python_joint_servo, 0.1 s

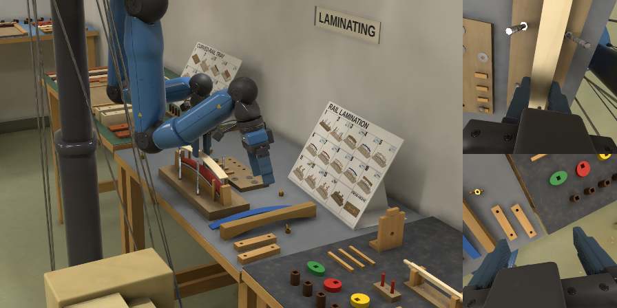R joints 40 -5 133 0 -112 -40, 339 -434 252, 21 -17 -96, -2 -98 17, 94. L joints -43 -14 122 0 -108 -32, 270 39 144, 0 0 -100, -97 -25 0, 29. Torso joints 844. Base. Camera -126 -1985 935, 22 91 -36, 97 -24 1
right.servo_j([0.702, -0.093, 2.318, 0.002, -1.952, -0.703])
right.gripper.move(0.094)
left.servo_j([-0.748, -0.250, 2.127, 0.001, -1.880, -0.566])
left.gripper.move(0.029)
torso.move(0.844)
base.move(0.000, 0.000, 0.000)

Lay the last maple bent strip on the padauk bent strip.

left.servo_j([-0.748, -0.252, 2.121, 0.001, -1.872, -0.565])
left.gripper.move(0.000)
